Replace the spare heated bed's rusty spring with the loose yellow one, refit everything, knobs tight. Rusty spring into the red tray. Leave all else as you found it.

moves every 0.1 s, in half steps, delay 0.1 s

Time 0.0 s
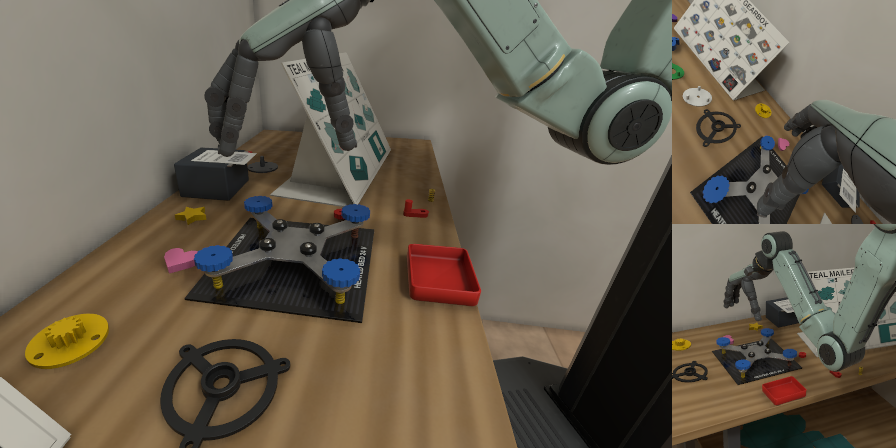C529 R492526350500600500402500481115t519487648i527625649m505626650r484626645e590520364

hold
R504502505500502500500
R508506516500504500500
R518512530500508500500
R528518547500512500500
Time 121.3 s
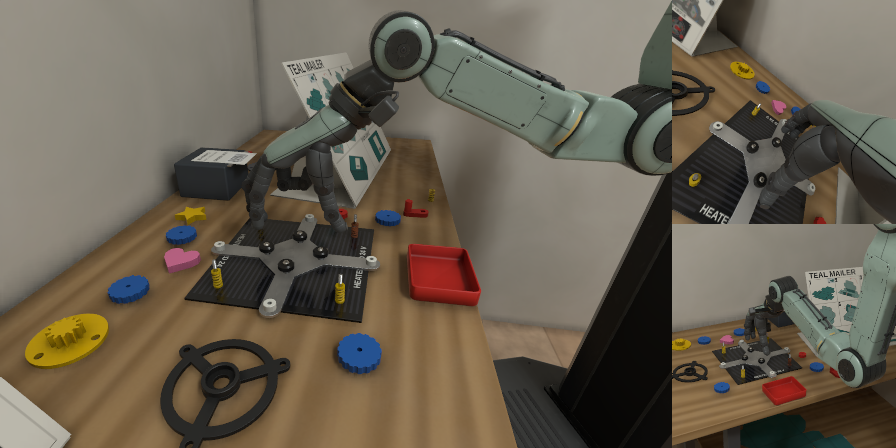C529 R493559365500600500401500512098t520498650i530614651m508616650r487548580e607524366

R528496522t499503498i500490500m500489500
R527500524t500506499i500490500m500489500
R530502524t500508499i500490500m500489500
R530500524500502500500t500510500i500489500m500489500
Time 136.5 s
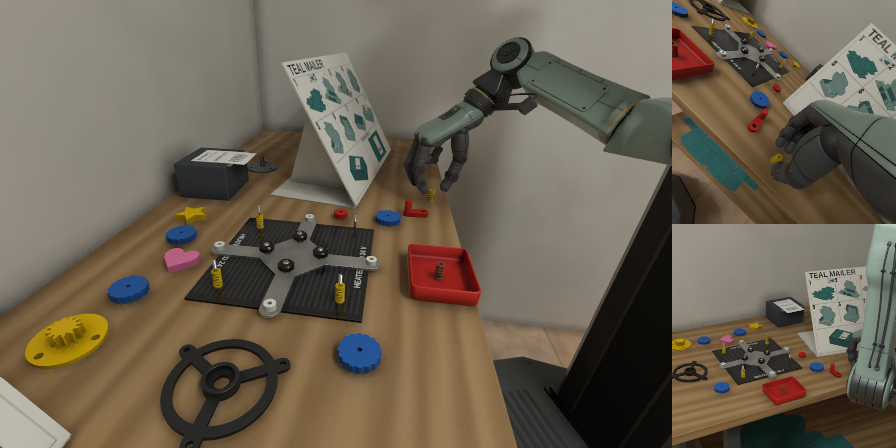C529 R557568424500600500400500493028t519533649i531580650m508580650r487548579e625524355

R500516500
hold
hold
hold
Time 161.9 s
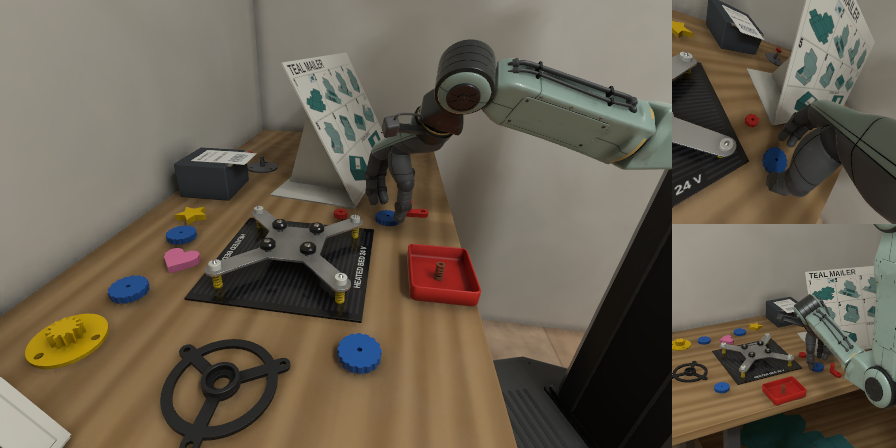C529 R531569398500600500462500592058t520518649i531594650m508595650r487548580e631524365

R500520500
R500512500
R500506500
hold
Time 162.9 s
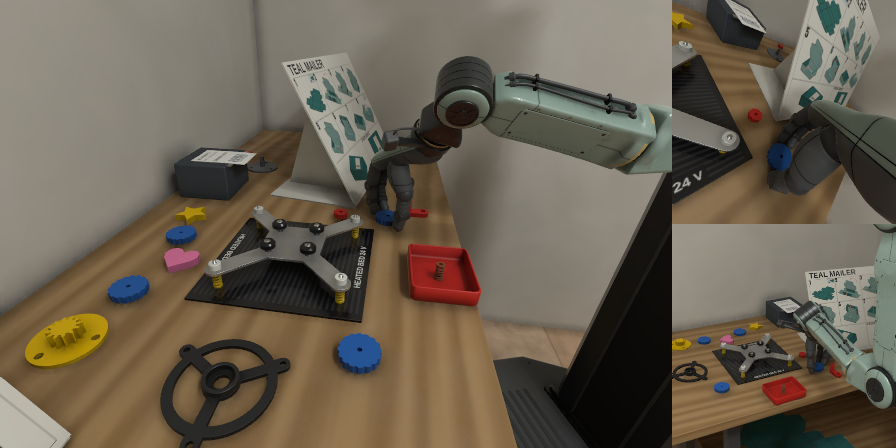C529 R531573398500600500462500592050t520521649i531590650m508590650r487548580e632524365

Rt500504500i500495500m500495500
Rt500504500i500495500m500495500
Rt500505500i500495500m500495500
Rt500501500i499500500m500499500
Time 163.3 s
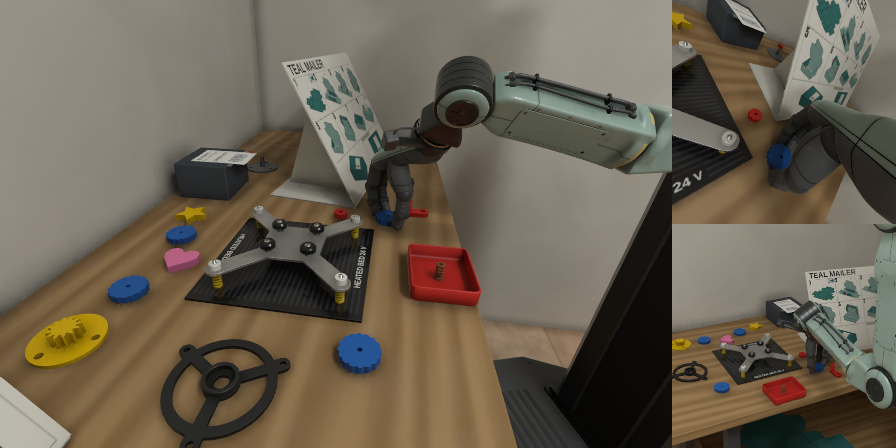C529 R531573398500600500462500592043t520523649i531585650m508585650r487548580e632524365

Rt500508499i500498500m500498499r500500498
Rt501516497i499495499m500495498r500500496
Rt501521496i499491498m500491497
R500500500500496500500t501519496r500500496
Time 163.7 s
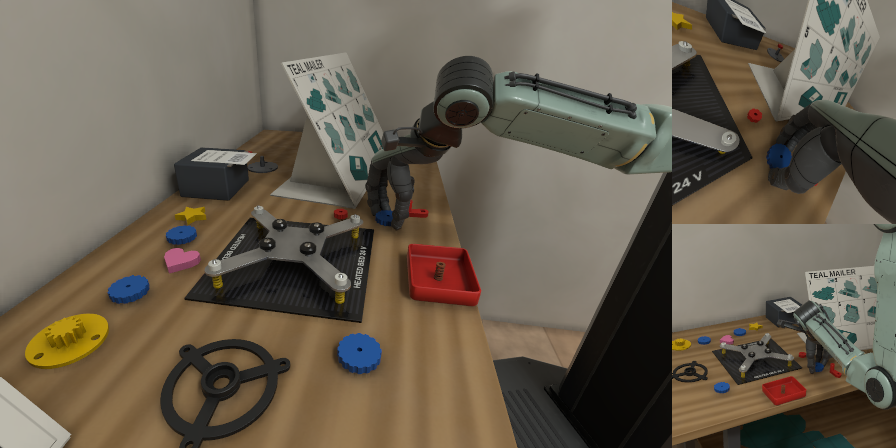C529 R531573398500600500462500592040t520525649i531584650m508584650r487548578e632524365

R500494500500488500500t501520496i499489498m499489497r500500497
R500486500r500500497
R500478500500502500500r500500497
R498472499500508500500
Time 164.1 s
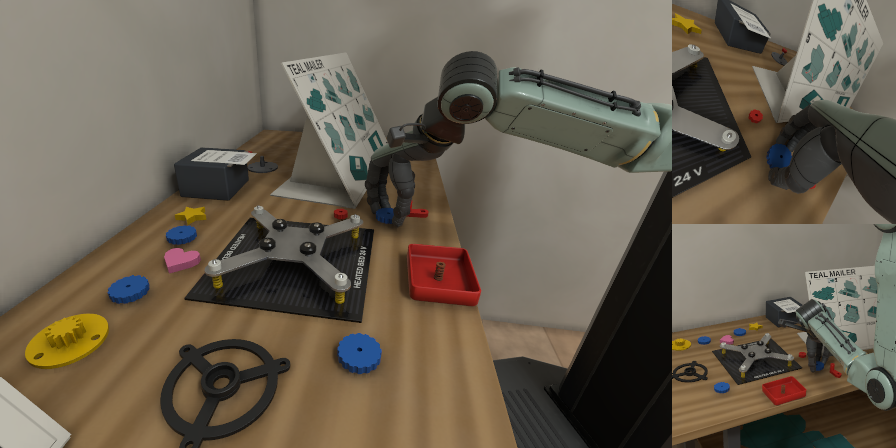C529 R531571398500600500457500590039t520526649i531583650m508583650r487548574e633524364

R500466500500504500500m500490497r500501497
R500462500500496500500
R500462500500488500500r500501497
R500462500500478500500
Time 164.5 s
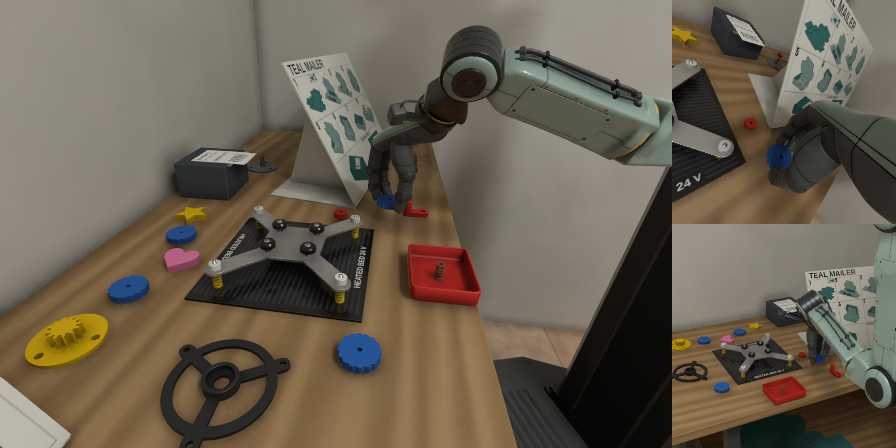C529 R531563398500600500457500590039t520525649i531583650m508583650r487549570e631524365

R500462500500468500500r500501498
R494464498500458500500
R486468495498446499500
R483474493498438499500r500501499
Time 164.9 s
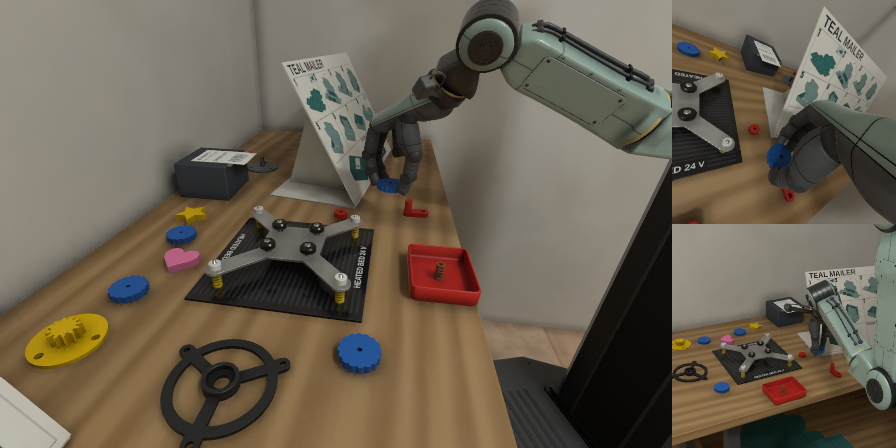C529 R530556398500600500438500579039t520525649i531583650m508583650r487550568e633524364

R483482490500436500500
R482488487500436500500
R482492487499436502500
R484494488499436502500
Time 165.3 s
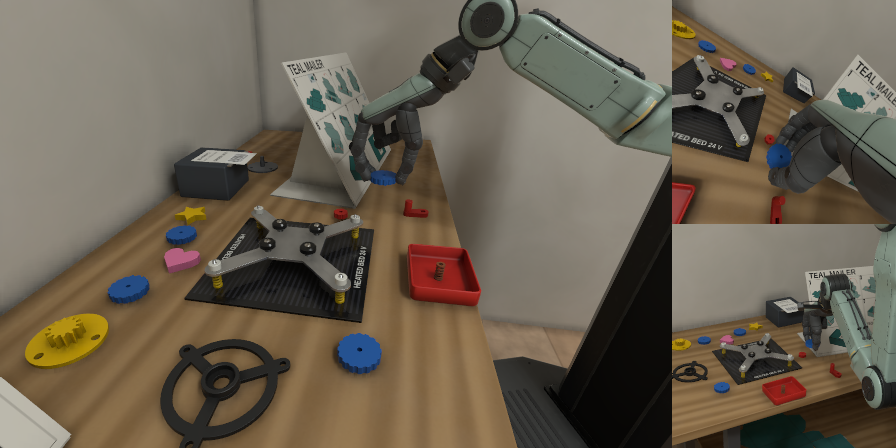C529 R526551395501600500406501535039t520525649i531583650m508583650r487551567e631524362

R486496485500432500500
R486498482498428499500
R485498480497426500500
R483498478497424500500
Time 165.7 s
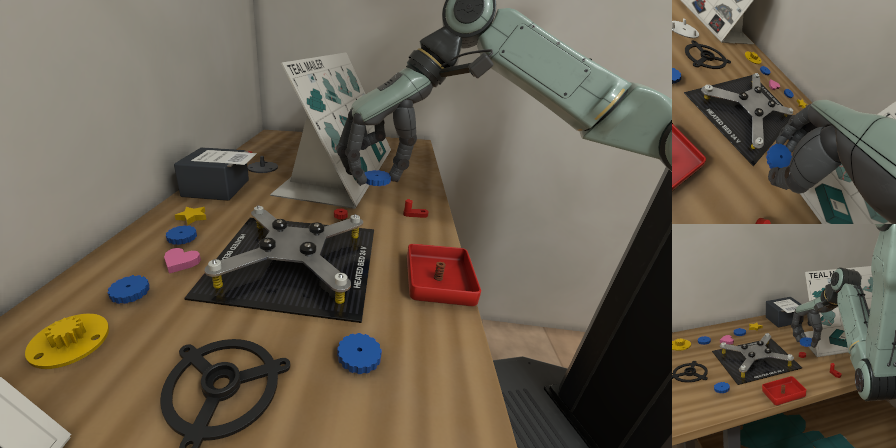C529 R522550392501600500401501483039t520525649i531583650m508583650r487551567e623525364

R482498477500424500500
R479498475500422500500
R477498474498426499500
R475496473498432499500
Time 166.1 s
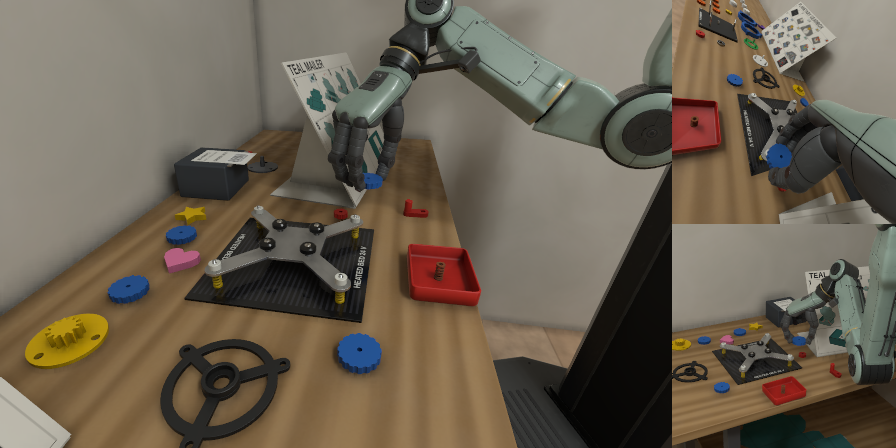C529 R518550386499600501427500431039t520525649i531583650m508583650r487551567e609524372

R479498478498446499500
R487498484498462499500
R494500491498478499500
R498500496
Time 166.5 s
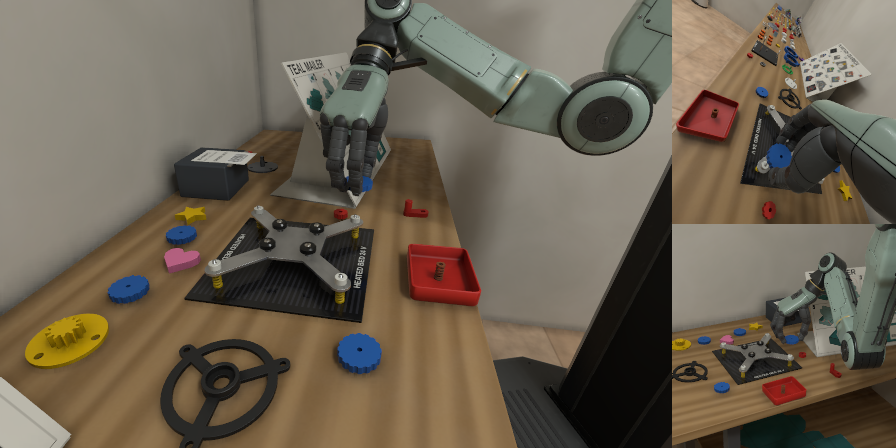C529 R514549382500600500457500410039t520525649i531583650m508583650r487551567e597521377

hold
hold
hold
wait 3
R500510500500492500500
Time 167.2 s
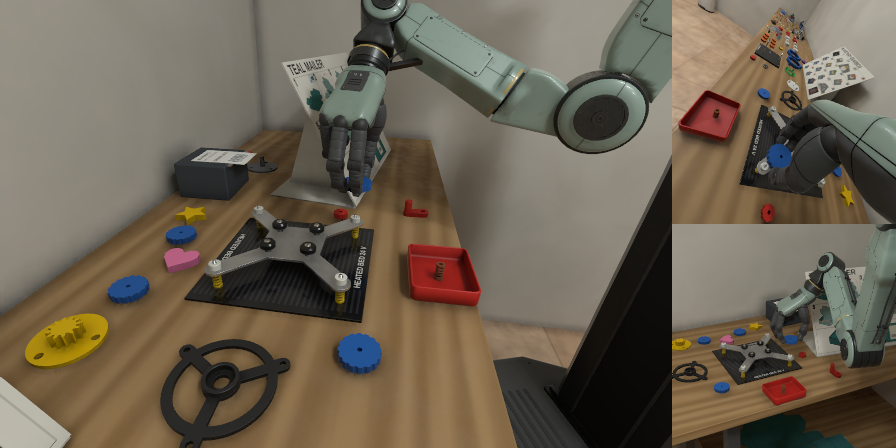C529 R514549382500600499458499409039t520525649i531583650m508583650r487551567e595521377

R501520498500482500500
R500532497500472500500
R498540499500466500500
R500538500500472500500
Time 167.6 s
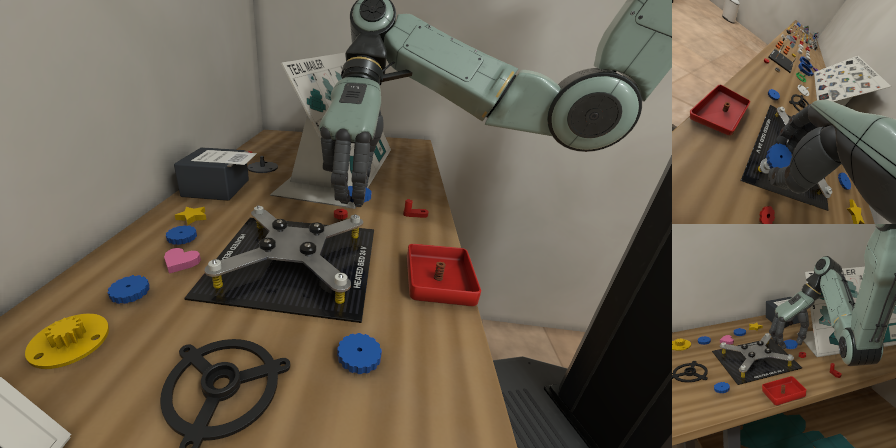C529 R514555381500600499473499404039t520525649i531583650m508583650r487551567e593520378

R500528500500482500500
R501520498
R500514500502498501500
R500510500
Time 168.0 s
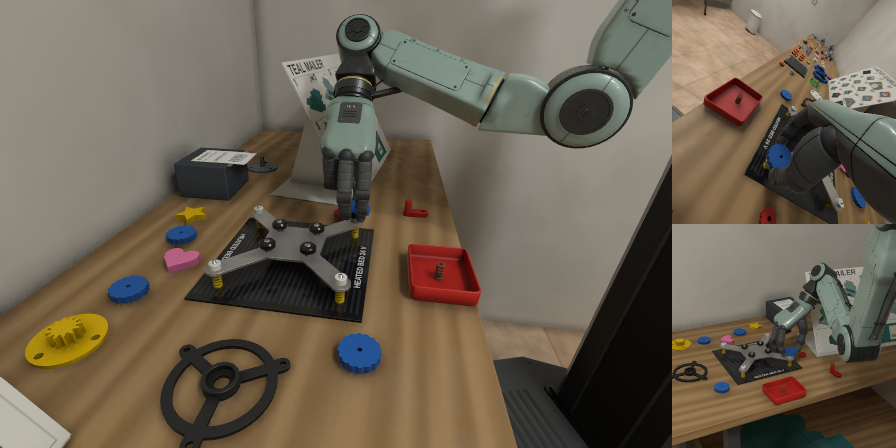C529 R514561381500600499485500401039t520525649i531583650m508583650r487551567e591520379

R500506500500502500500
R500504500500512500500
R500504500500528500500
R500504500500558500500
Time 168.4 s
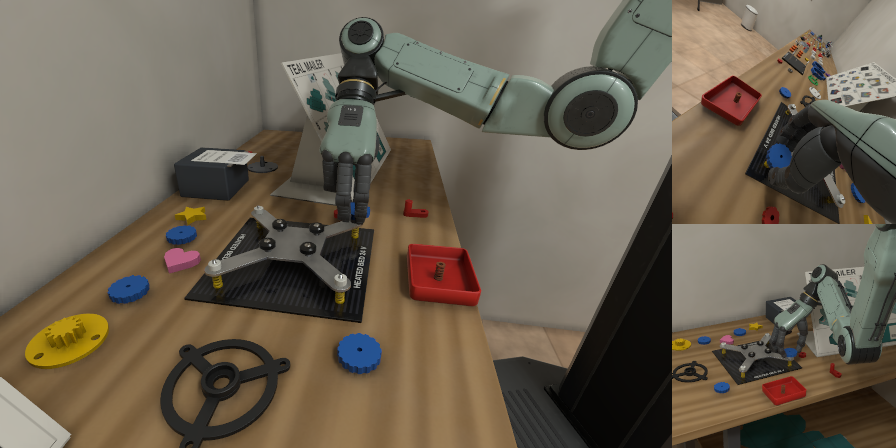C529 R514562382500600500479500402038t520525649i531583650m508583650r487551567e592520378

R500504500500584500500
R500504500500590500500
R500504500500588500500
R500504500500582500500
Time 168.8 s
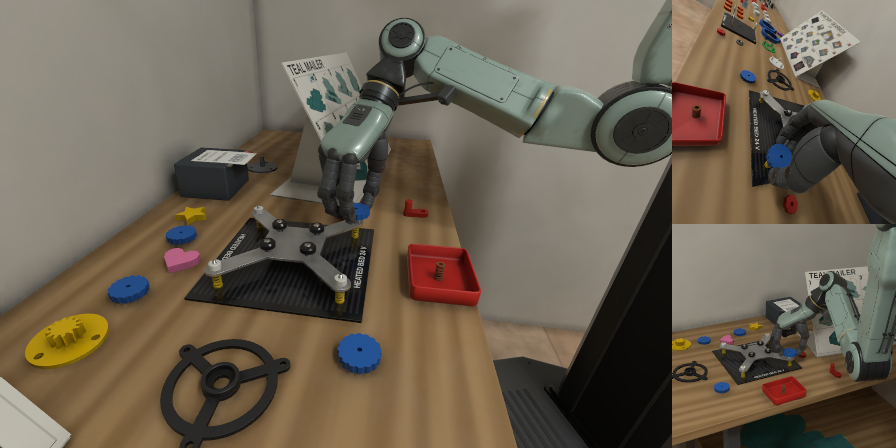C529 R514562382500600500428500431038t519525649i531583650m508583650r487551567e606524372

R502504501502574501500
R502504501502568501500
R502504501502564501500
R502502501500562500500
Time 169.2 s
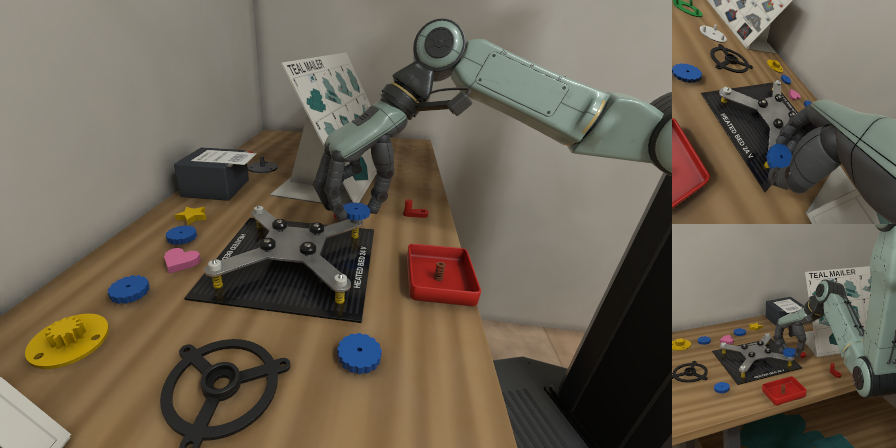C529 R514562382500600500404500473038t519525649i531583650m508583650r487551567e620525366

R502502501500560500500
R502504501500558500500
R502504501502556501500
R502504501503558500500
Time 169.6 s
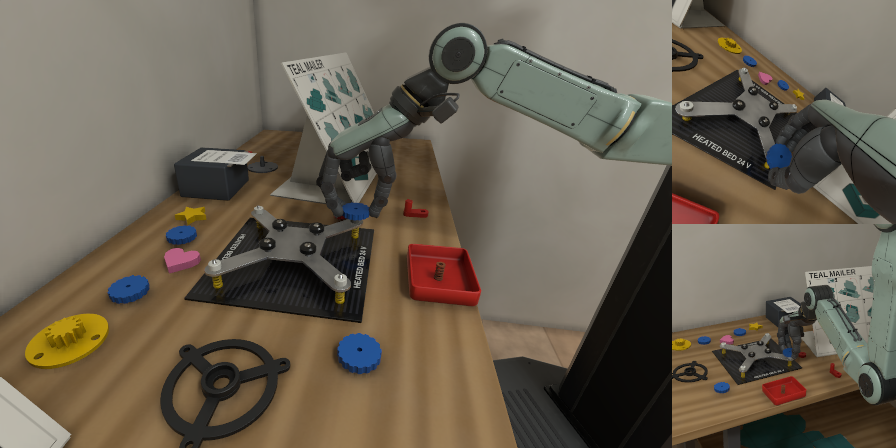C529 R514562382500600499402500517038t519525649i531583650m508583650r487551567e626525364

R502504501501558498500
R502504501500558500500
R503502500500562500500
R503502500501566498500
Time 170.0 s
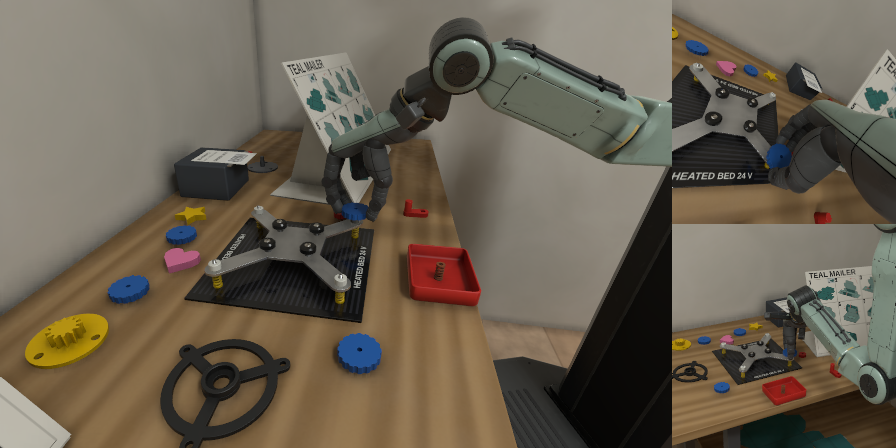C529 R514562382499600500421500562038t520526649i531583650m508583650r487551567e626525366

R502504501500568497500i498489497
R502504501498572499500
R503504500500580500500
R501502498501586498500
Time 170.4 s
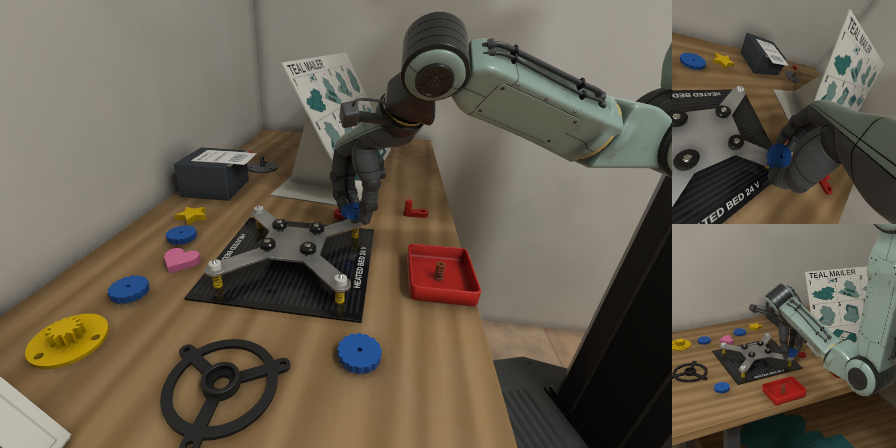C529 R514562382499600500464500593038t520526649i531583650m508583650r487551567e615525365

R501498498500568497500
R501496498500542497500
R503494500500522497500
hold
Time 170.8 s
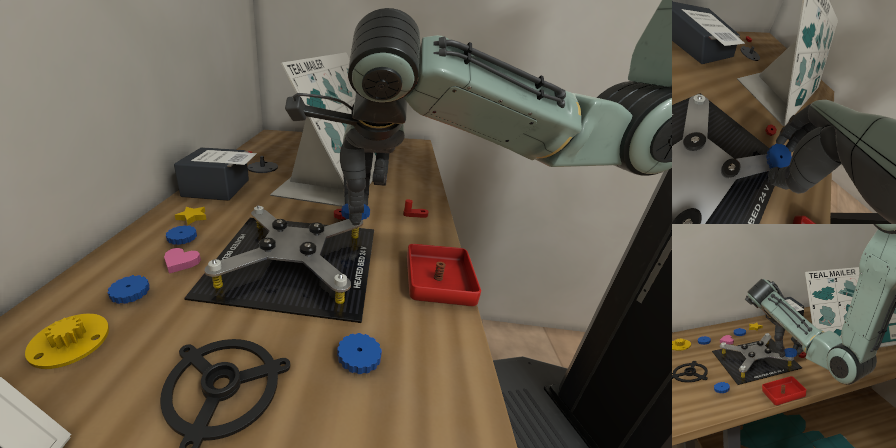C529 R515561382500600500507500600039t520525649i531583650m508583650r487551567e601523363

R500496500500502500500
R500496500
Rt500517497i499491498m501492498
Rt500507499i499496499m500497499
R500498500500498500500t500499500i500501500m499500500
R498500499m499500500
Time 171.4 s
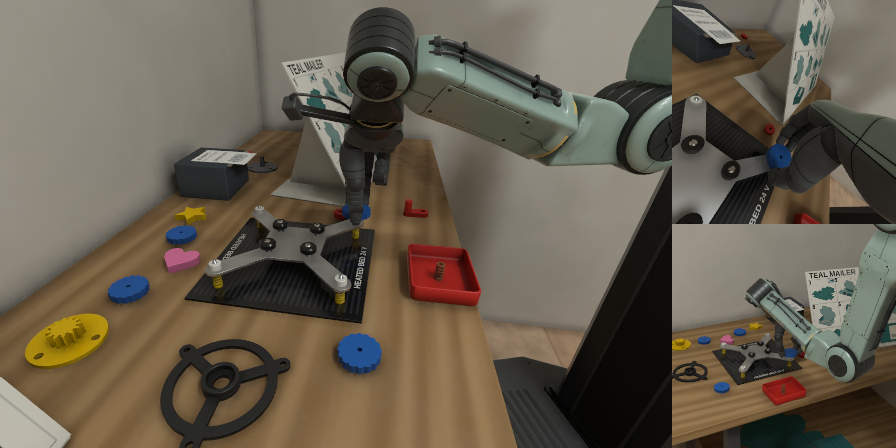C529 R515561382500600500508500600040t520525649i531583650m508583650r487551567e600523363

Ri500501500m500501500
R498490499500476500500t500499500i500501500
R500478500500444500500t500498500i500502500m501502500
R503478500502428494500t500495500i500506500m500507499r500499502
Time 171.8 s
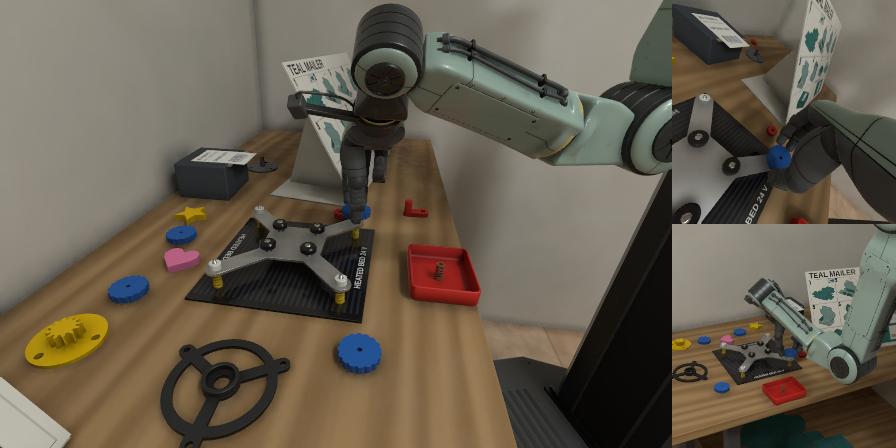C529 R514560382500600500494500600043t520523649i531585650m507585651r487551567e601523363

R504482501504424488500t500497500r500499506
R503488500506426482500m500505500r500498509
R504492498507430476500t500501500r500498508
R506496499510432473500m501500500r500499506
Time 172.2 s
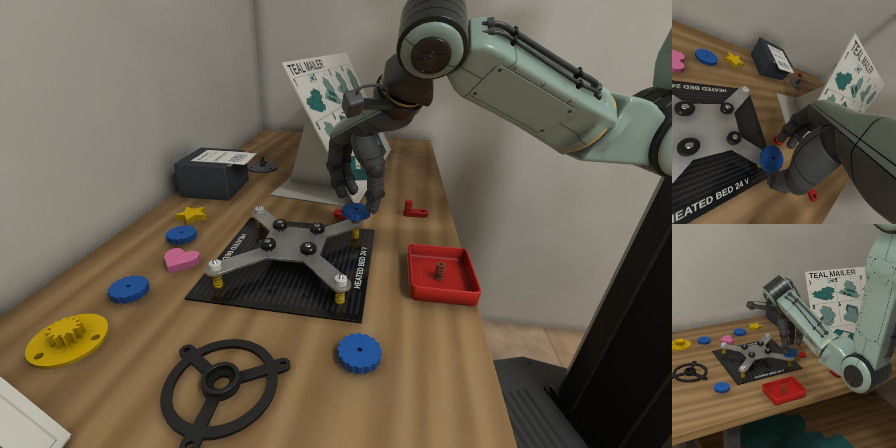C529 R515556382511599506442501581053t519520649i531591650m508592650r487549574e612524365

R506496499511432474500r500499504
R507496497512432472500
R508496499511434474500
R508496499509438474500
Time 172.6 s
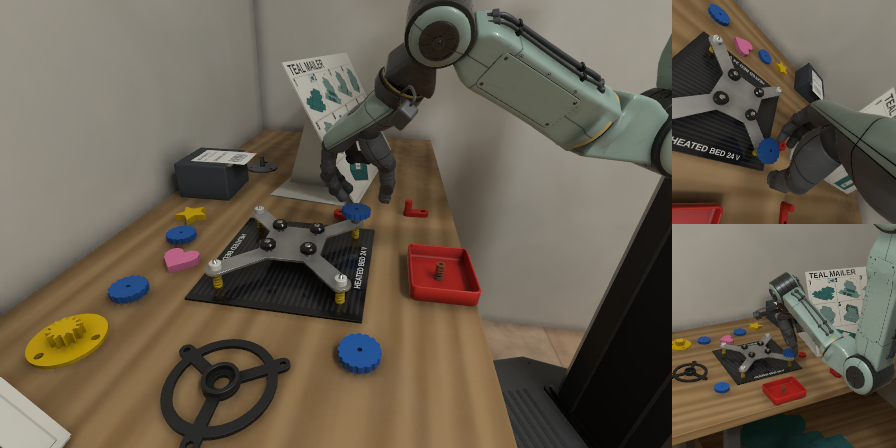C529 R517555382523595522413510548052t519521649i531591650m508592650r487548579e613524365

R507500497507456480500
R503506500503482492500
R502510501501496498500
R500508500
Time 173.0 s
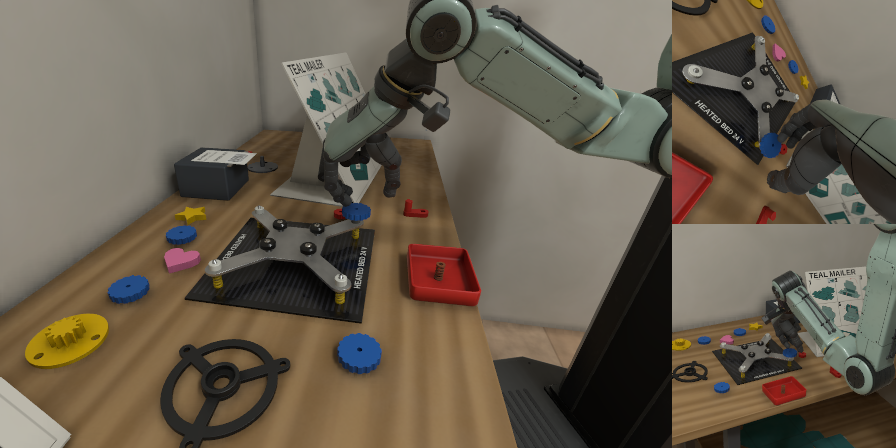C529 R518555383526590535404521518051t519521649i531591650m508592650r487548579e614525365

R502506504
R506506512
R512506518
R517506517i500502500
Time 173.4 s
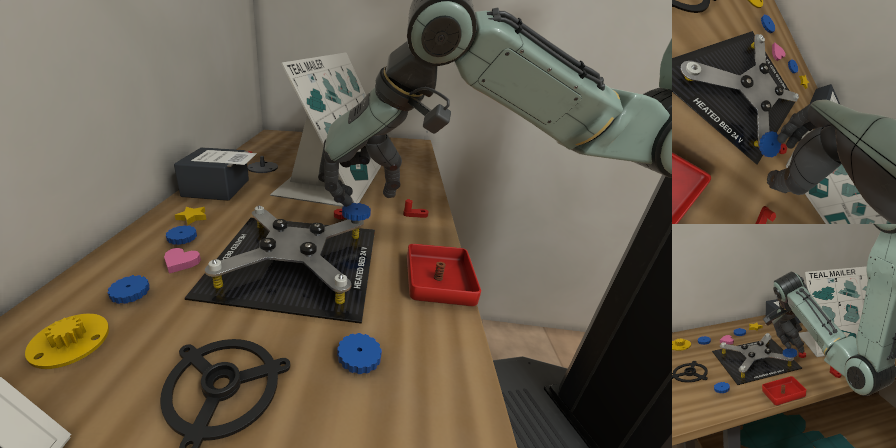C529 R519556384525590535404520518051t519521649i531590650m508592650r487548579e614525366

R522506511
R524506505
R523506499
R522506493
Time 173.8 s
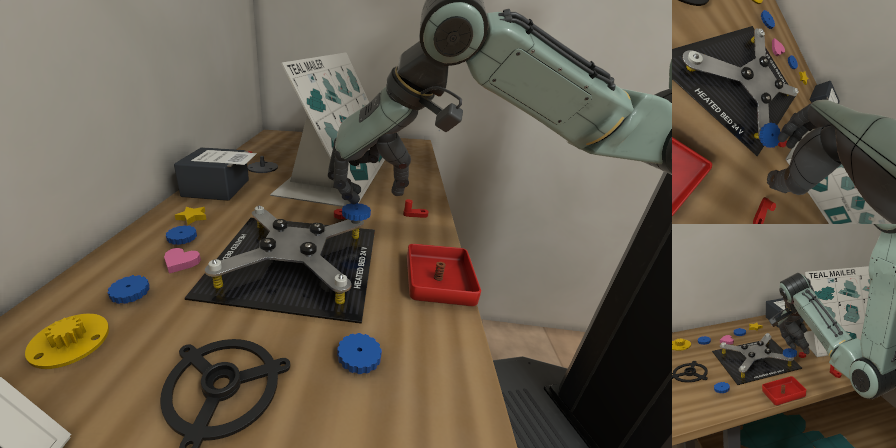C529 R523556386525590535404520518052t519521649i530592650m508592650r487548579e618525366

R516506492
Ri501499500
Ri502499500
hold
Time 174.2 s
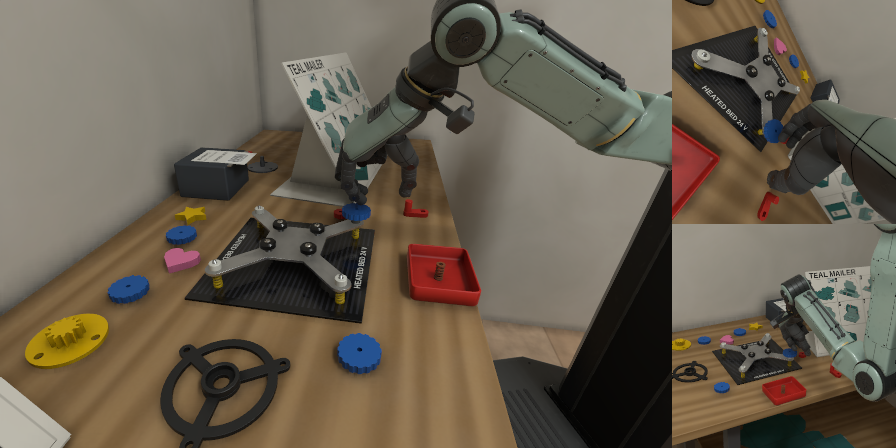C529 R525556385525590535404520518052t519521649i530592650m508592650r487548579e621525366

hold
hold
R504504498i501500501
R507506490
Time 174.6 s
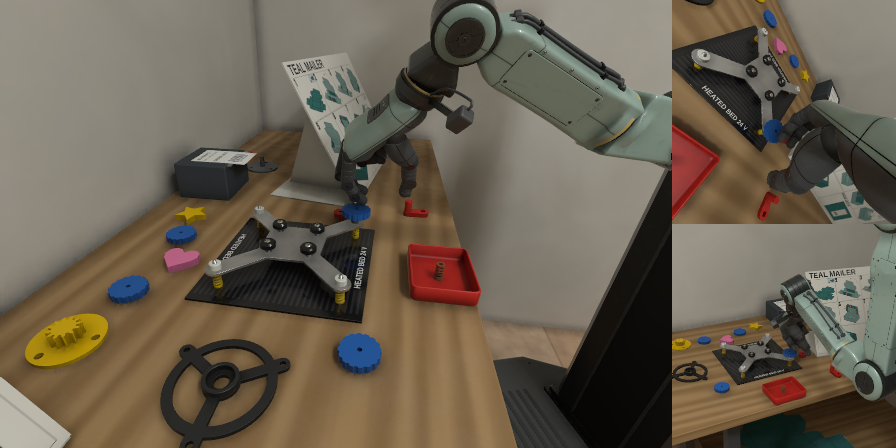C529 R525556385525590535404520518051t519521649i531591650m508592650r487548579e621525366

R508506481i501500501
R505506479
R501506478i501502500
R495506479
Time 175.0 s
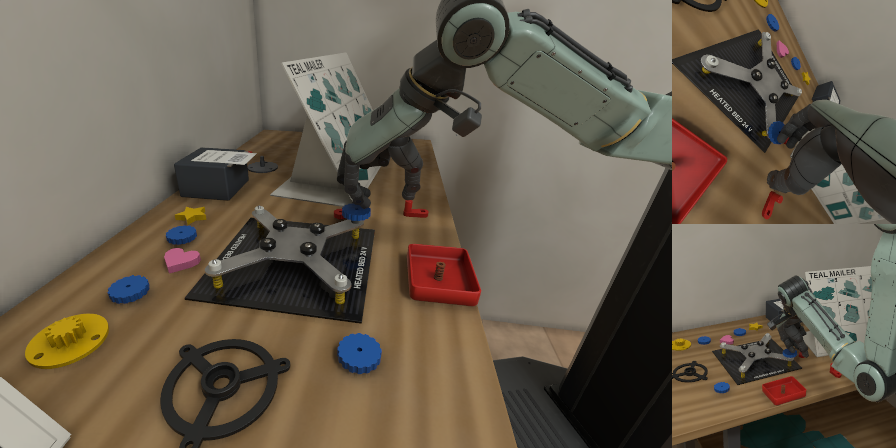C529 R526556382525590535404520518051t519521649i531590650m508592650r487548579e622525366

R488506482
R483506486
R481506489i502503501
R481506496
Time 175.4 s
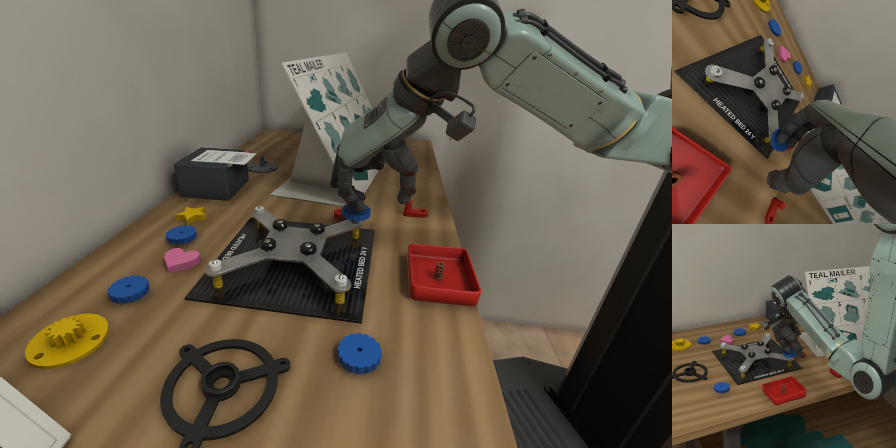C529 R524556378525590535404520518051t519521649i530589650m508592650r487548579e619525366

R479504502
R481504509i502506501
R485506514i502508501
R489506519
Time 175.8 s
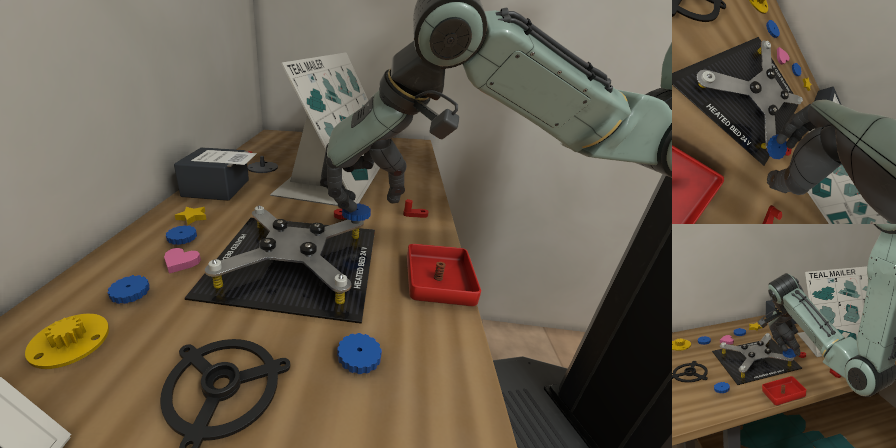C529 R519556379526590535404520518050t519521649i531587650m508592650r487548579e615525365

R495506524i501509501
R503506524i500509500
R508508520
R514508518i500507500
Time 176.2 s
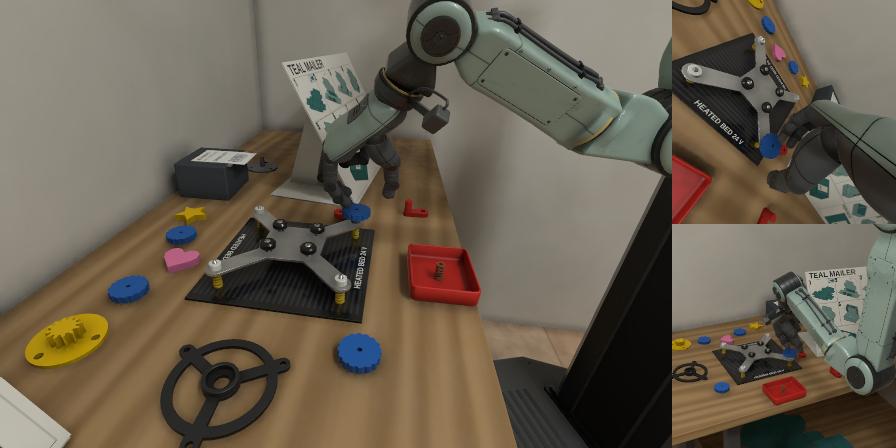C529 R518556383525590535404520518051t519521649i532591650m508592650r487548579e614525365

R518506516
R520506509
R523508506i500502501
R523508499i500500501
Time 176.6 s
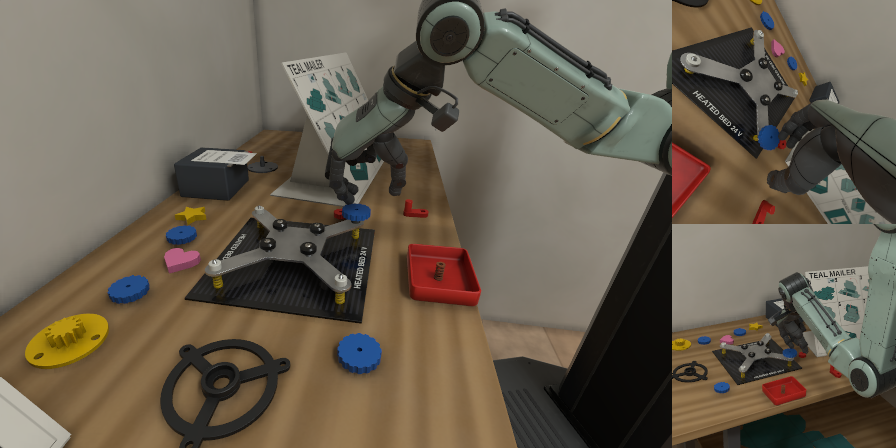C529 R522555386525590535404519518054t519521649i531597650m508592650r487548579e617525366

R523508492i500498501
R520508485i501496500
R517510480i502493500
R507508476i502494500
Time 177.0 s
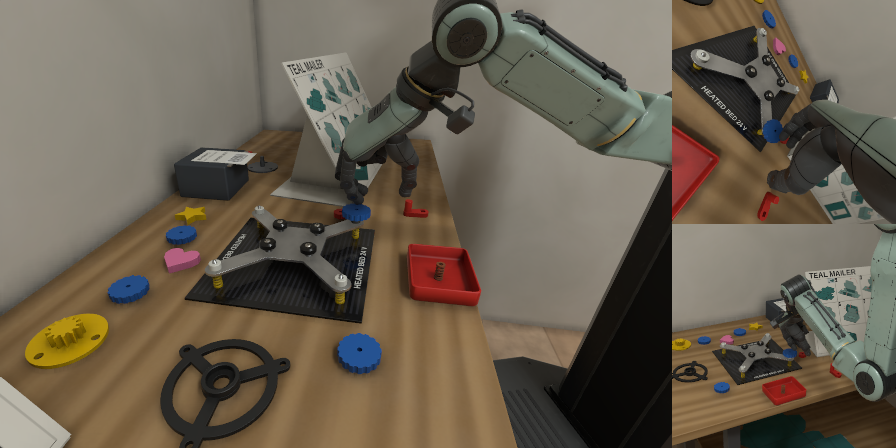C529 R526556384525590535404519519054t519521649i529595650m508592650r487548579e622525366

R500506476i503497500
R495506479i503498500
R491506481
R487506484i502500500
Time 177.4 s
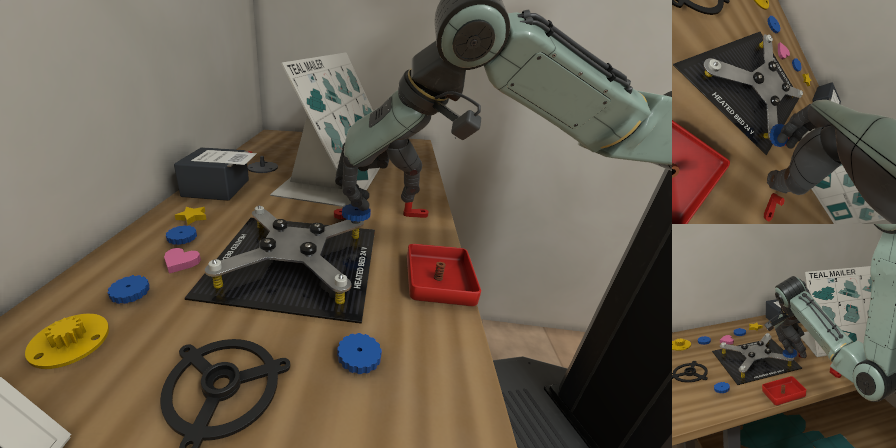C529 R525556380525590535404520518051t519521649i531590650m508592650r487548579e621525366

R482506487
R480506493i502502500
R480504501
R481504506i502505501
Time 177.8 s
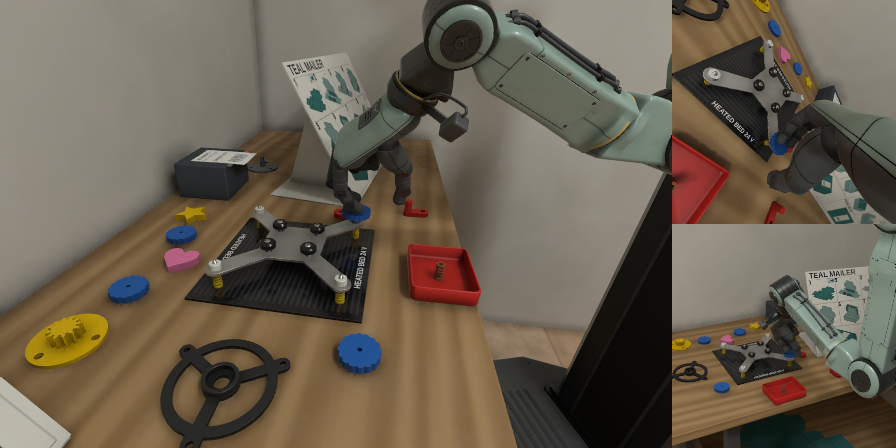C529 R522556378526590535404520518050t519521649i531587649m508592650r487548579e617525365

R484504513i501507501
R487504518i500508501
R492506521i500508501
R500506524i500507501
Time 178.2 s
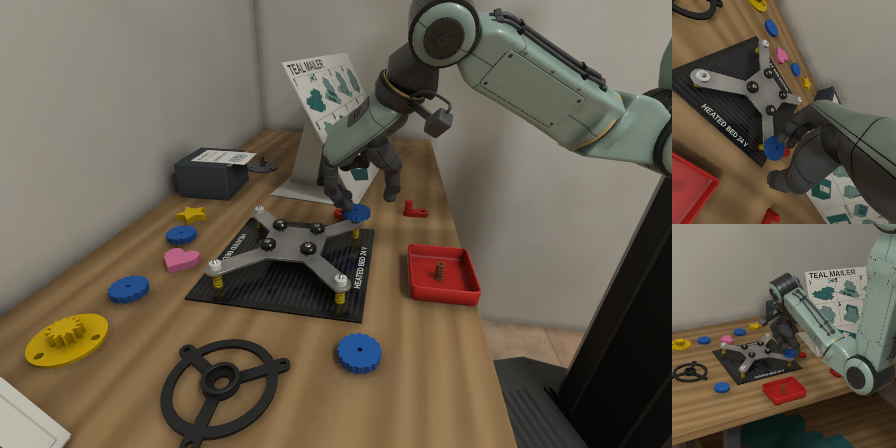C529 R518556380526590535404520518050t519521649i532588650m508592650r487548579e614525365

R507506522i500507501
R513506519
R517506517
R521508512i500505500
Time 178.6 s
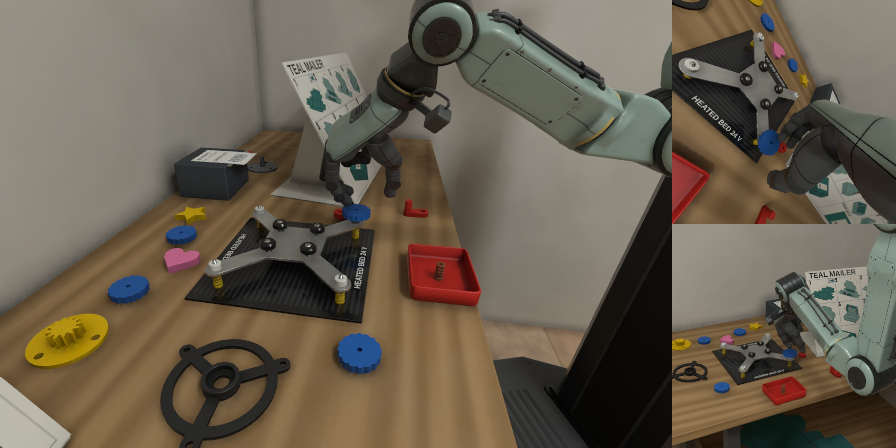C529 R519556384525590535404520518052t519521649i531592650m508592650r487548579e615525366

R523508506i500503500
R524508500
R523508495i501500501
R519508487i501497501
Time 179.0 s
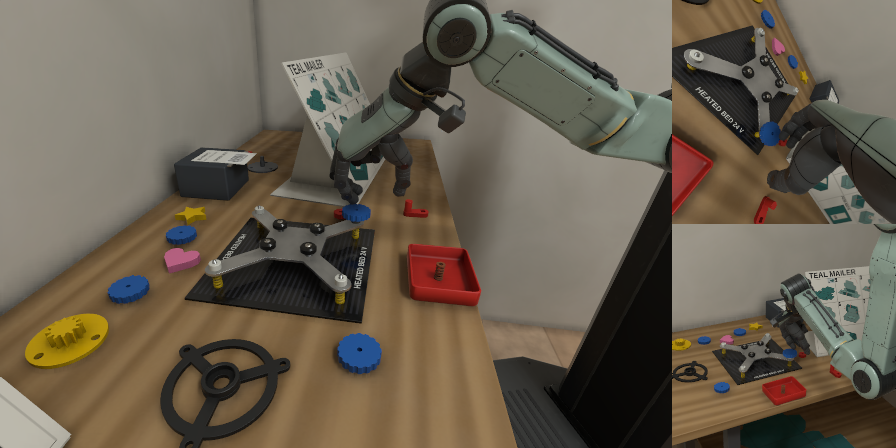C529 R523556386525590535404519518055t519521649i530597650m508592650r487548579e619525366

R517508480i502495500
R512508476i502495500
R503506475i503497500
R496506478
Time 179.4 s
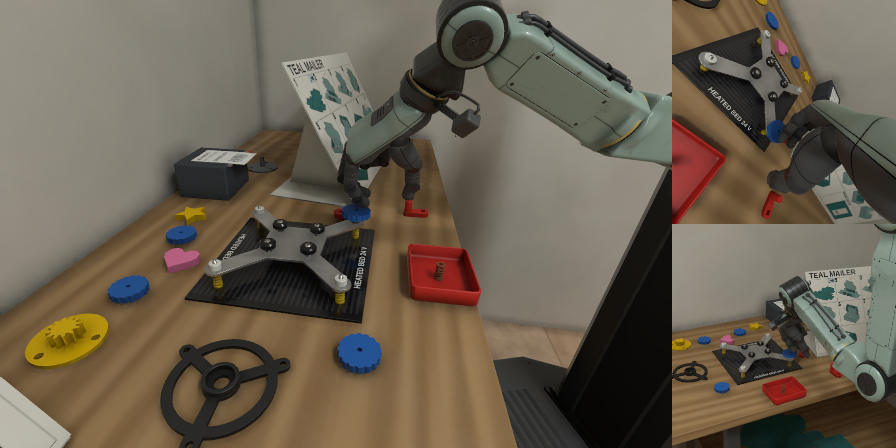C529 R526556382525590535404519518052t519521649i530591650m508592650r487548579e622525366

R492506480
R487506484
R483506486i502501500
R481506492
